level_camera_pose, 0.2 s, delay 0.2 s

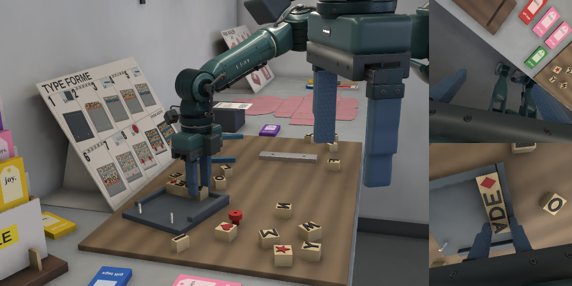R -43 380 925, 0 100 0, 57 0 82, 32. L 118 142 426, 0 100 0, -14 0 99, 110. Base. Camera 430, -1 30 95, 100 3 0
R489595481500600500557500582032 L529535356500600500486500599110 B500500500

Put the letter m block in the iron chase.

R489591481500600500557500582032
